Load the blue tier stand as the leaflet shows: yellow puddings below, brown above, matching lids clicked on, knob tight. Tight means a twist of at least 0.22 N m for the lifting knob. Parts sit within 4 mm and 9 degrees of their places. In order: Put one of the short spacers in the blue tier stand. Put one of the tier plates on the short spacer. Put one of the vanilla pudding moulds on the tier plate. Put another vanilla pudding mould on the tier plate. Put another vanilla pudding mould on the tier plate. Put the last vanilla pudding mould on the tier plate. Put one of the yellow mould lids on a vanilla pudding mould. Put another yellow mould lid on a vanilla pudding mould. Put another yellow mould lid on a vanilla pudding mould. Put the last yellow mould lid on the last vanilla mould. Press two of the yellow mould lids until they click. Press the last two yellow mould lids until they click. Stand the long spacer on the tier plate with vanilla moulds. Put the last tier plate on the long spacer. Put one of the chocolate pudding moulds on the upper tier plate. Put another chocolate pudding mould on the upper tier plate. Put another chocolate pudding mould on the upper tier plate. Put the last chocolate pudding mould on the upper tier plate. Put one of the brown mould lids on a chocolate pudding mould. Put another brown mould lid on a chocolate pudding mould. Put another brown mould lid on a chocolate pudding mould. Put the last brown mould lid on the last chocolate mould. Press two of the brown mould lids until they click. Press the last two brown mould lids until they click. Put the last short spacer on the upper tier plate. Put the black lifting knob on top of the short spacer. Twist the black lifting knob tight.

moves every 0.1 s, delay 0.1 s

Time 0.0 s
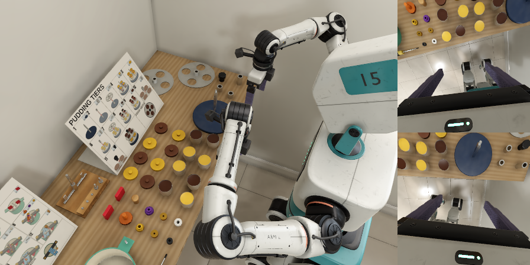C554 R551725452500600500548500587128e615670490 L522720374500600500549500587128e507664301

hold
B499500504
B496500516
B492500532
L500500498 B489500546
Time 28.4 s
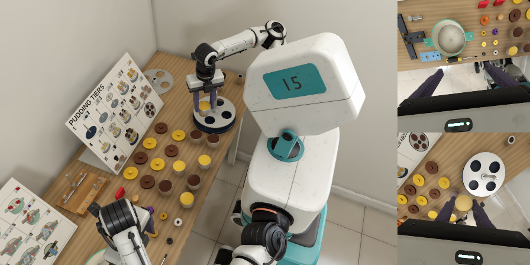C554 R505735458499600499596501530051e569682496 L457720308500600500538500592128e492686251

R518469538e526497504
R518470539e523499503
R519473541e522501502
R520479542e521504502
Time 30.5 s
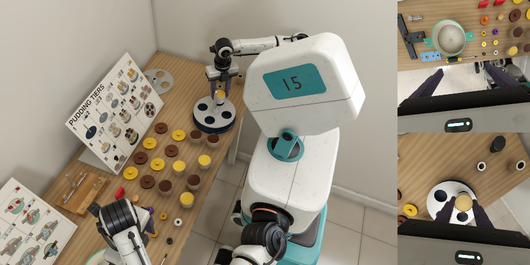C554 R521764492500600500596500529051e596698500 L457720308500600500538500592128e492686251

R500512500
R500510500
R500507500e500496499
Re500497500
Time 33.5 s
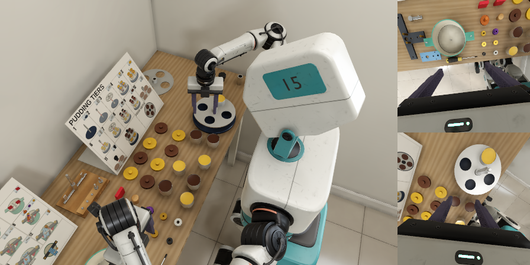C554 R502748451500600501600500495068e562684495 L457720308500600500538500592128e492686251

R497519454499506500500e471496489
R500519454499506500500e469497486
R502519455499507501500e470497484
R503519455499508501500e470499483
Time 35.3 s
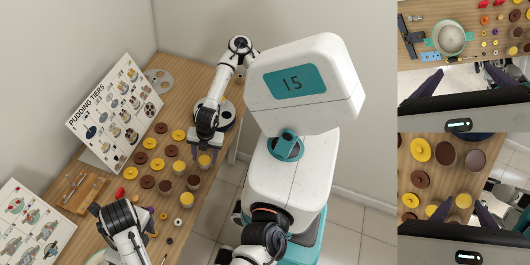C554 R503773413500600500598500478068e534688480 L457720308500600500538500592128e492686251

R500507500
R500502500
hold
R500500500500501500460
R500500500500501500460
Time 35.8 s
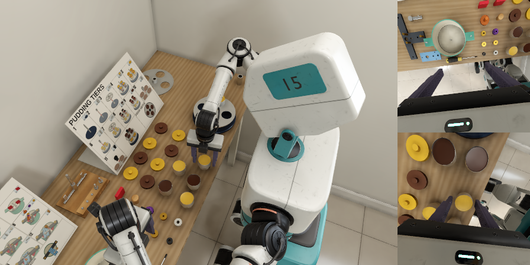C554 R503775413500600500597500478068e533689480 L457720308500600500538500592128e492686251

R500500500500500500460
hold
R500500500500500500460
R500500500500500500490
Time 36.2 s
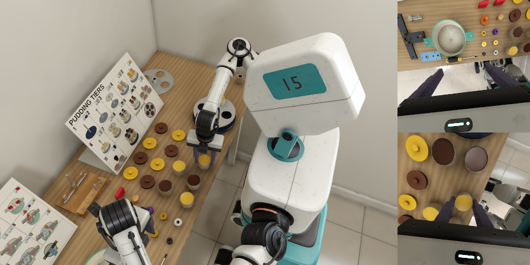C554 R503775413500600500597500477052e533689480 L457720308500600500538500592128e492686251

R500494501500500500490
R500484503500500500490
R501475511
R503469523500501500500
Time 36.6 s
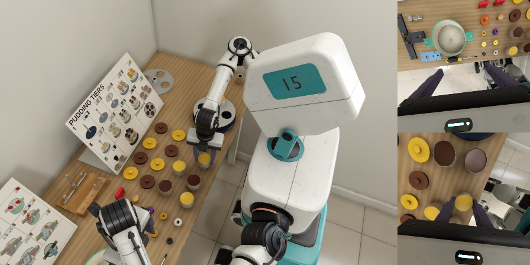C554 R503770415500600500597500477052e536686482 L457720308500600500538500592128e492686251

R504470533500502500500e533486520
R505477542501502500500e538492522
R506485547501503499500e540498521
R506490549500503499500
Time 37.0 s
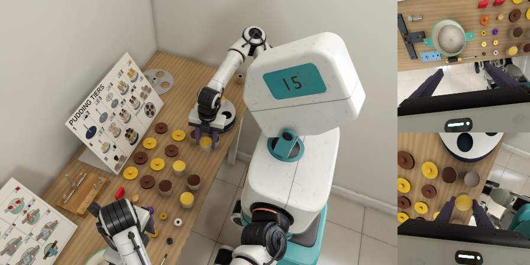C554 R505759431499600499597500475052e553683492 L457720308500600500538500592128e492686251

R506494550501503500500
R506497551501503500500
R506501549
R505506545501501499500
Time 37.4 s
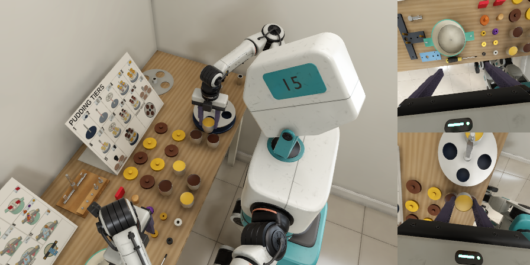C554 R508756453500600499596500470052e571688498 L457720308500600500538500592128e492686251

R504510534
R502513520501501500500
R501510508
R500505503
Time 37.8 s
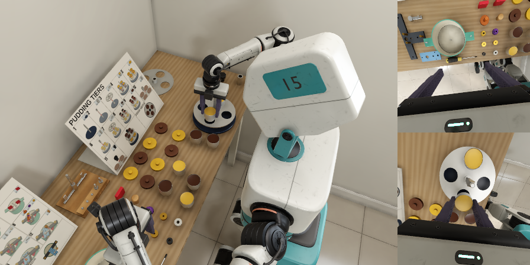C554 R510761466500600500595500469052e577691500 L457720308500600500538500592128e492686251

hold
hold
R500499499
hold
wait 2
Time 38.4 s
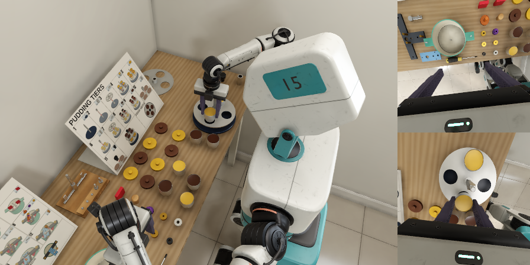C554 R510762466500600500595500469052e577691500 L457720308500600500538500592128e492686251

hold
R500505499
R500512499e499500500
R500514500
R500512501
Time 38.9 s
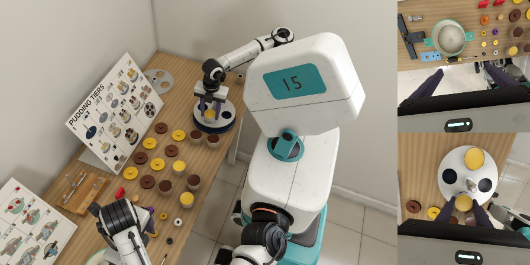C554 R510766466500600500595500469052e576692500 L457720308500600500538500592128e492686251

R501510500
R501507500
R500503500
hold
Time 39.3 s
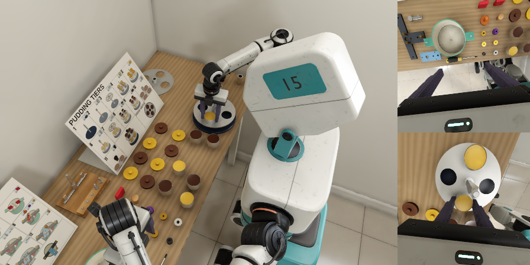C554 R510769466500600500595500469052e576693500 L457720308500600500538500592128e492686251

R500500500
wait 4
R500500500
hold
hold
R500501501500500500513
hold
hold
R500500500
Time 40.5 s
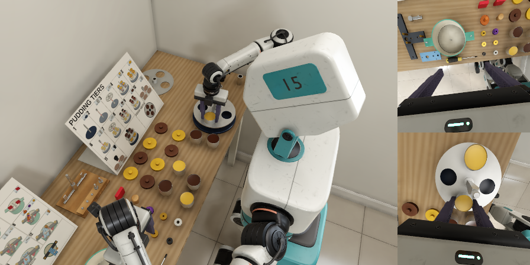C554 R510769466500600500595500469065e576693500 L457720308500600500538500592128e492686251

hold
hold
R500494499
R499484498500498500500
R495474491500496500500
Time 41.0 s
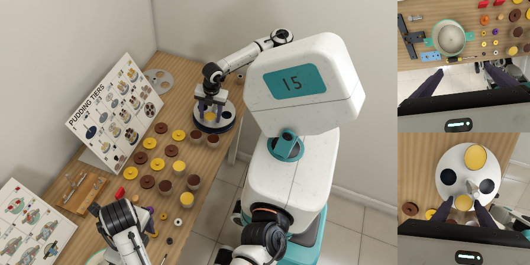C554 R510767465500600500595500469065e576692500 L457720308500600500538500592128e492686251

R489468480500495500500
R483472469500494500500
R479484460500492500500e461484488
R476495456500490500503e456485484
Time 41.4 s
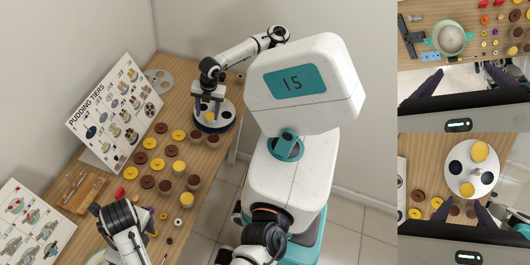C554 R504755455500600500598500478065e564686496 L457720308500600500538500592128e492686251

R476502454500488500500
R476507454499488500500
R476510454499489500500
R475511454499489501500
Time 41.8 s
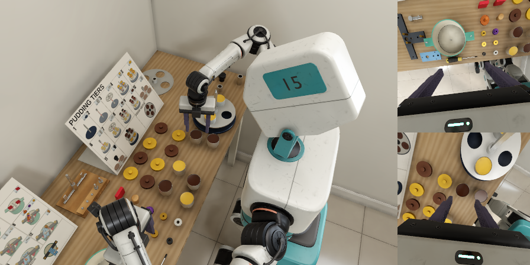C554 R493757435501600500600499496068e543684486 L457720308500600500538500592128e492686251

R476511455500488501500e461501470
R477512457500490501500e464502468
R478514460e469505469
R483515468499498500500
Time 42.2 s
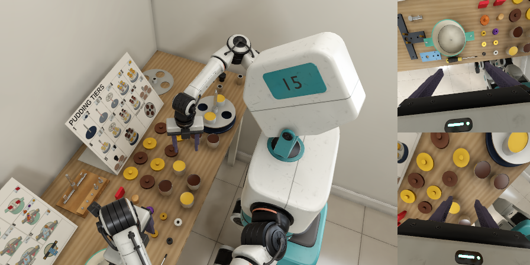C554 R483762415500600501599499511068e526685472 L457720308500600500538500592128e492686251

R489513479
R494509490
R497503497500500501500
hold
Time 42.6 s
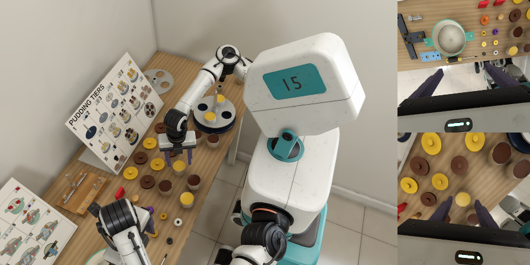C554 R478767407501600500599499512068e522687467 L457720308500600500538500592128e492686251

R500500500
hold
R500505500
R500514500
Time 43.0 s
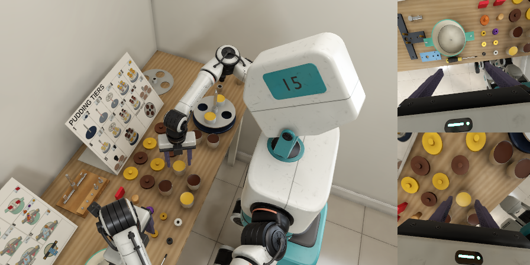C554 R478767407500600500599500512068e522688467 L457720308500600500538500592128e492686251

R500519500
R500517500
R500511500
hold
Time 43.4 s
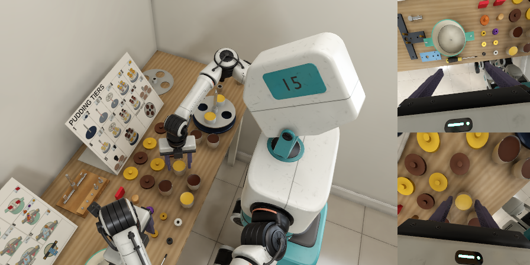C554 R478774407500600500599500512068e521691466 L457720308500600500538500592128e492686251

R500501500
R500500500500500500460
R500500500500500500460
R500500500500500500460
hold
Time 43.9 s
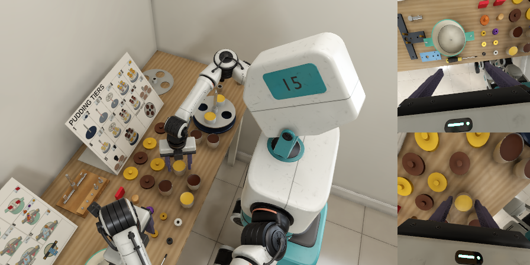C554 R478775407500600500599500512066e521692466 L457720308500600500538500592128e492686251

R500500500500500500460
R500500500500500500490
R500498501500500500490
R499490504500500500490
R497481509500499500500
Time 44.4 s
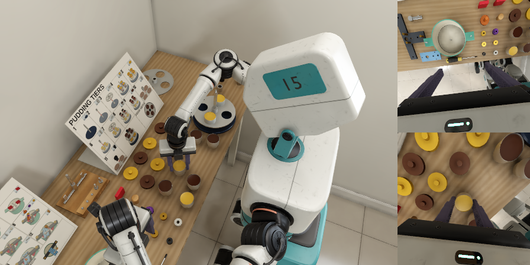C554 R478774407500600500599500512052e521691467 L457720308500600500538500592128e492686251

R494478522
R491479536500499500500
R489484543500497500500
R488490547500496500500
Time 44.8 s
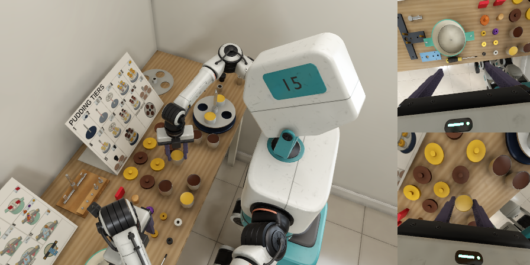C554 R476766416500600500599500513052e526688472 L457720308500600500538500592128e492686251

R489493549500497500500
R492495550501497500500
R498496549501497500500e520498517
R504496549501498500500e523497518
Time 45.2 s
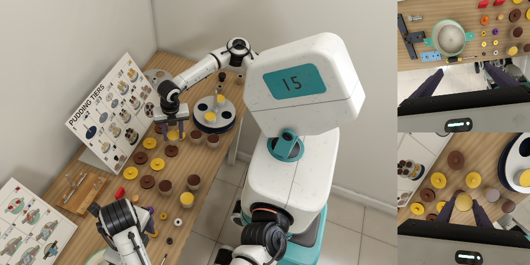C554 R471762440500600500598500520052e536688482 L457720308500600500538500592128e492686251

R512495548500498500500
R520496546500497500500
R526496542
R531496538501498500500
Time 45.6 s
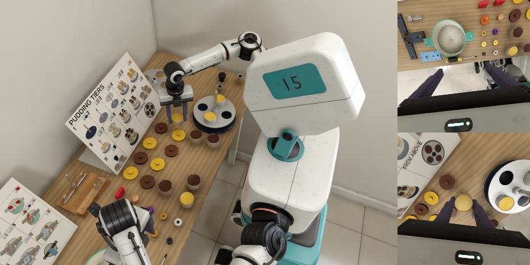C554 R478761461500600499597501523052e550689491 L457720308500600500538500592128e492686251

R535496535501497499500
R537497534500496499500
R535500532
R532503528500499499500e535503508
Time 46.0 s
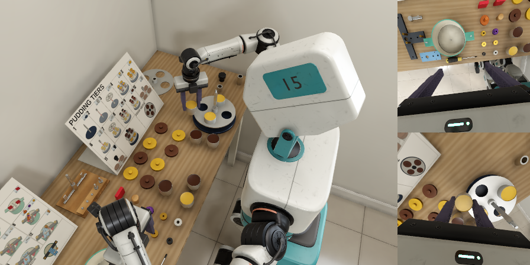C554 R493759477499600500596501528052e568691498 L457720308500600500538500592128e492686251

R523505519500499499500
R513506511 L500500500
R506505505
hold
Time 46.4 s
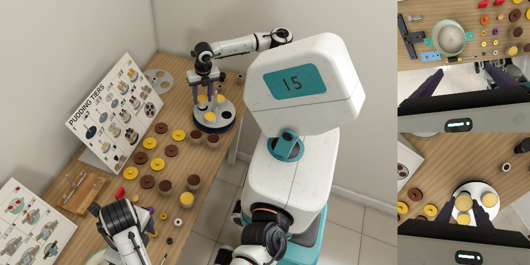C554 R502762485500600499596500529052e576692500 L457720308500600500538500592128e492686251

hold
hold
R499505499
R499511499
R499514499
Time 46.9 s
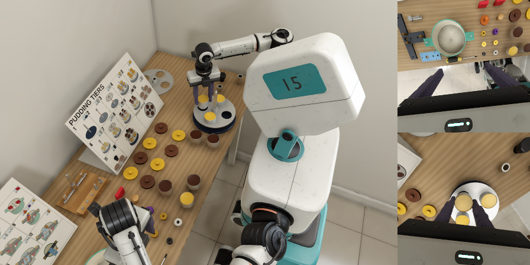C554 R502764484500600500596500529052e575693500 L457720308500600500538500592128e492686251

R499513499
R500510500
R500506500
R500503500
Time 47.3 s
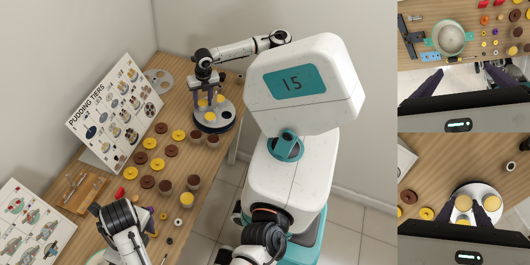C554 R502769484500600500596500529052e575695500 L457720308500600500538500592128e492686251

hold
hold
R500500500500500500513
hold
hold
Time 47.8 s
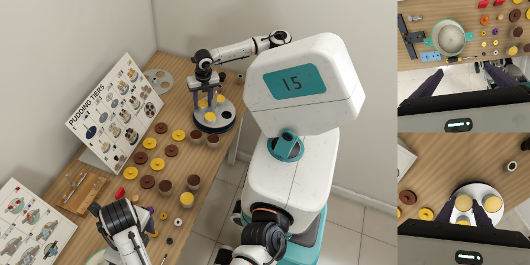C554 R502769484500600500596500529055e575695500 L457720308500600500538500592128e492686251

hold
R500498500
R500489500500499500500
R500478500
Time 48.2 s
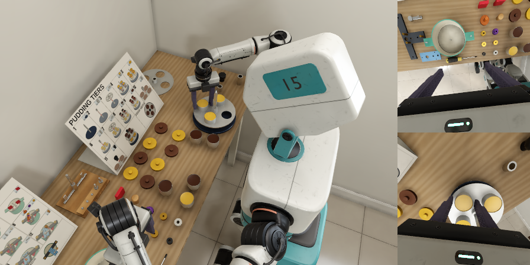C554 R502767484500600500596500529065e575694500 L457720308500600500538500592128e492686251

R500466500500499500500
R500456500500499500500
R500451500500499500500e499481497
R500451499500498500503
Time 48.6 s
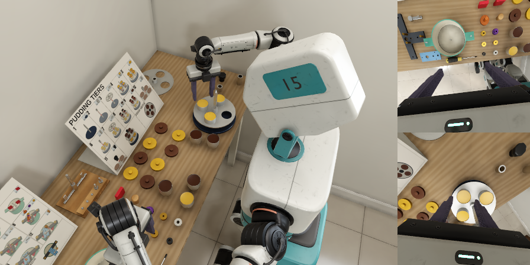C554 R502749484500600500595500531065e576688499 L457720308500600500538500592128e492686251

R498453491
R497460480500499499500
R496480467500498499500
R494499456500497500500
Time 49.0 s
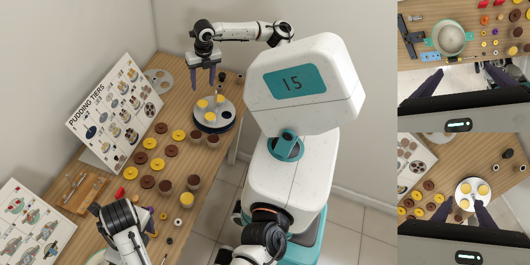C554 R501733476500600500594500533068e571682497 L457720308500600500538500592128e492686251

R493510452
R493514452500499500500e478494493
R494515451500498500500e476493491
R494515451e473495489
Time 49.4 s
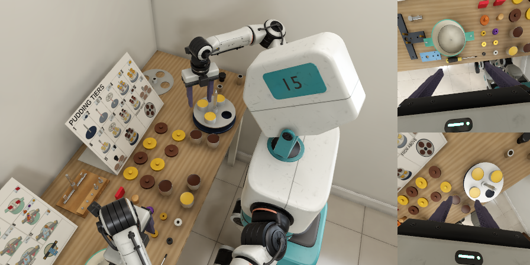C554 R498738454500600501593500536068e561679494 L457720308500600500538500592128e492686251

R494515452499498500500e472497488
R493514452e470498486
R493514452499499500500e468497482
R494515452499498500500e468497480
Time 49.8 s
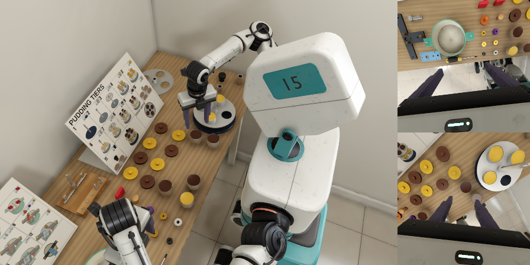C554 R495745433500600501592499538068e547678486 L457720308500600500538500592128e492686251

R494514452e467499477
R493514452499498501500e467500474
R493514452e468500471
R494514452499498500500e469501468
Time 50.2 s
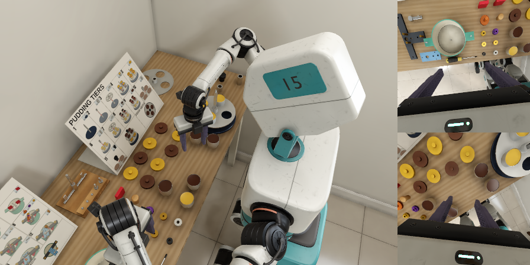C554 R492751411500600500591500541068e532677475 L457720308500600500538500592128e492686251

R494514452
R493515452500498501500
R493514452500498501500
R494514452499498500500
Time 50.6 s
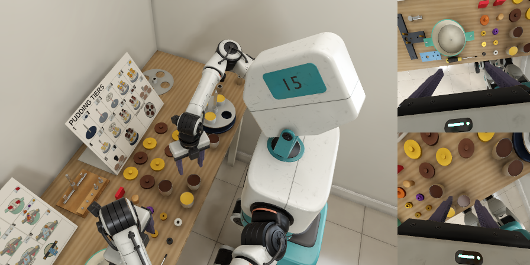C554 R489758390500600501590499543068e519679457 L457720308500600500538500592128e492686251

R494515456
R495517462499499501500
R496516474499499501500
R498513486
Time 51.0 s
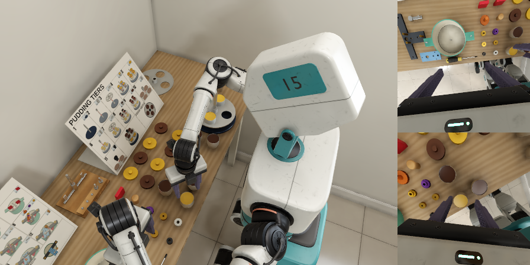C554 R487765373501600500589499545068e512684443 L457720308500600500538500592128e492686251

R499508495
hold
hold
hold
